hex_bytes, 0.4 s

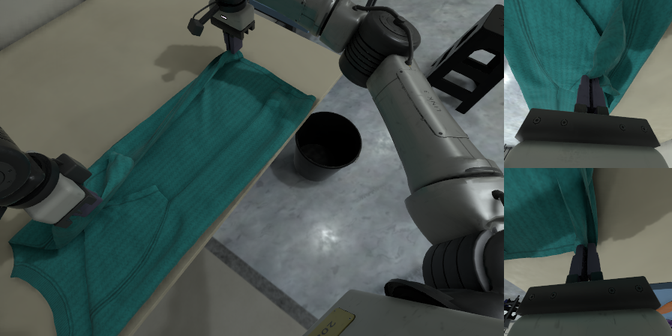R -46 419 536, 0 100 0, -79 0 61, 4. L -277 372 99, 0 100 0, -79 0 61, 2. Base. Head -37 66. Camera 465, 0 92 40, 100 0 0

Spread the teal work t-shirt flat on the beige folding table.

8097AE85B800800800FFF80B6FA942800800800FFF800800800800800
